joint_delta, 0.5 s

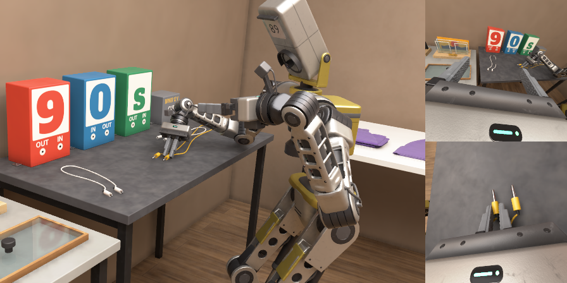R joints 6 44 7 109 -102 88 -46, 425 -286 16, 31 56 -76, 87 -49 0, 14. L joints 26 57 33 101 -63 87 -30, 403 366 353, 58 -80 -16, -81 -59 -2, 110. Torso joints 364. Base. Camera 661 1401 580, -22 -93 -28, -97 21 9

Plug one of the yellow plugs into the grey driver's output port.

R499509538555483511609487 L498498502501499500499500 T501 B500500500
